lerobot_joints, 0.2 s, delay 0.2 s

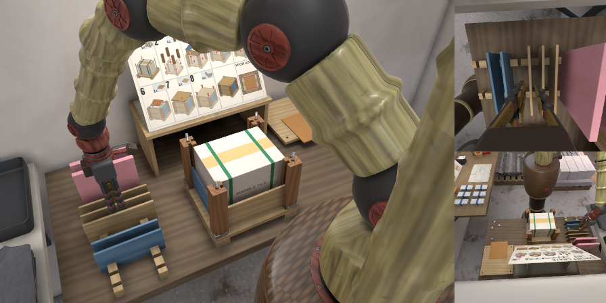R joints -13 48 34 64 0 34 -61, 679 149 139, -1 0 -100, 96 -28 -1, 22. Torso joints 409. Base. Camera -40 346 917, 57 -48 -67, -67 -75 -3
{"j1.pos": -12.7, "j2.pos": 47.8, "j3.pos": 34.4, "j4.pos": 63.7, "j5.pos": 0.4, "j6.pos": 34.1, "j7.pos": -61.2, "grip.pos": 17, "t1.pos": 409.0, "forward.pos": 0.0, "left.pos": 0.0, "turn_left.pos": 0.0}

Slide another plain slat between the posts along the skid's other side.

{"j1.pos": -12.7, "j2.pos": 48.7, "j3.pos": 34.6, "j4.pos": 63.1, "j5.pos": 0.7, "j6.pos": 33.0, "j7.pos": -61.5, "grip.pos": 17, "t1.pos": 409.1, "forward.pos": -0.1, "left.pos": 0.1, "turn_left.pos": 0.0}
